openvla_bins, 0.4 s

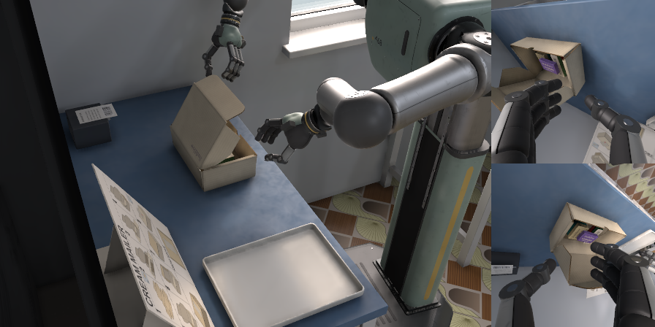R -81 -274 1669, -22 98 1, 86 20 -47, 51, tips 0 -35 145, 23 34 147, 0 34 146, -23 34 146. L 59 -42 1441, -66 36 66, 14 92 -37, 34, tips 0 27 145, 23 -25 147, 0 -25 147, -23 -25 147. Base. Camera 1820, 1 -78 -62

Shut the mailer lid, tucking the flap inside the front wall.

130 112 93 165 83 104 119 128 128 128 128 128 128 128 128 128 128 128 128 76 151 99 103 155 172 134 128 138 128 128 117 128 128 116 128 128 117 128 128 128 128
